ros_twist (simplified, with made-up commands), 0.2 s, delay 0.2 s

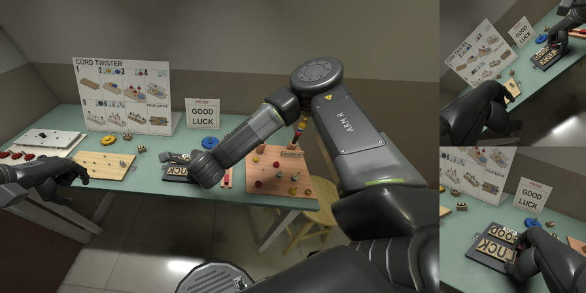R 439 -49 32, 18 31 -93, 90 -43 3, 15, tips 15 26 124, 15 67 125, 6 45 63, -10 43 56, -22 41 51. L 397 241 144, 0 0 -100, -88 48 0, 24, tips 16 -20 124, 16 -73 125, 6 -43 74, -10 -40 66, -21 -39 59. Base. Head -20 45. Camera 83 -27 525, 64 -25 -73, -35 -94 1

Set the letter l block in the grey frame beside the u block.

right_twist: {linear: {x: 0.000, y: 0.000, z: 0.006}, angular: {x: 0.00, y: 0.00, z: 0.00}}
right_gripper: {position: 0.017}
right_thumb: {thumb_x: -0.002, thumb_y: -0.022, thumb_z: 0.003}
right_index: {index_x: -0.003, index_y: 0.021, index_z: 0.003}
right_middle: {middle_x: 0.000, middle_y: 0.000, middle_z: 0.000}
right_ring: {ring_x: 0.000, ring_y: 0.000, ring_z: 0.000}
right_little: {little_x: 0.000, little_y: 0.000, little_z: 0.000}
left_twist: {linear: {x: 0.002, y: 0.000, z: -0.001}, angular: {x: 0.00, y: 0.00, z: 0.00}}
left_gripper: {position: 0.024}
left_thumb: {thumb_x: 0.000, thumb_y: 0.000, thumb_z: 0.000}
left_index: {index_x: 0.000, index_y: 0.000, index_z: 0.000}
left_middle: {middle_x: 0.000, middle_y: 0.000, middle_z: 0.000}
left_ring: {ring_x: 0.000, ring_y: 0.000, ring_z: 0.000}
left_little: {little_x: 0.000, little_y: 0.000, little_z: 0.000}
cmd_vel: {linear: {x: 0.000, y: 0.000}, angular: {z: 0.00}}
head: {pan: 0.00, tilt: 0.00}
